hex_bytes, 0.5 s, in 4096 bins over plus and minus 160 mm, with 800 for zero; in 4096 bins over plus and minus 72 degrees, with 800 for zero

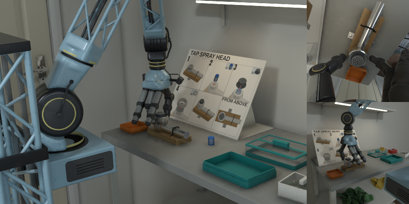R -5 550 1810, 0 100 0, -56 0 -83, 67, tips 0 -46 176, 30 121 160, 0 44 178, -30 118 163. Camera 628, -1 27 96, 100 5 0

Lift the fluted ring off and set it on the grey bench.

7F57F77FE7FB7FBDD09018008008008008097EE800800800800801809
